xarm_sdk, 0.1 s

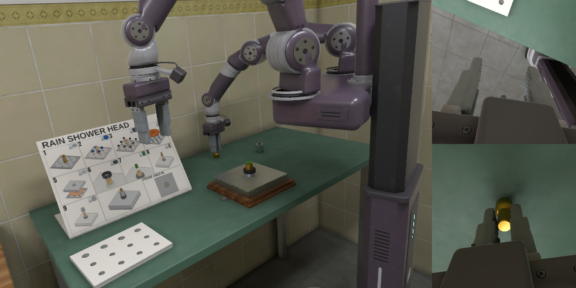R 578 -97 40, 1 1 -100, 1 -100 -1, 19. L 261 492 311, 0 -1 -100, -1 -100 1, 52. Base. Camera -315 974 510, 61 -73 -31, -79 -61 -10
right.set_servo_cartesian([577.5, -97.4, 40.1, -179.7, -0.4, 0.7])
right.set_gripper_position(168)
left.set_servo_cartesian([261.1, 492.0, 311.2, 179.3, -0.1, -0.4])
left.set_gripper_position(473)
base.move(0.0, 0.0, 0.0)

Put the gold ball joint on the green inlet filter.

right.set_servo_cartesian([577.7, -97.4, 40.4, -179.7, -0.4, 0.7])
right.set_gripper_position(0)
left.set_servo_cartesian([261.4, 492.0, 311.2, 179.4, 0.0, -0.4])
base.move(0.1, 0.0, 0.0)
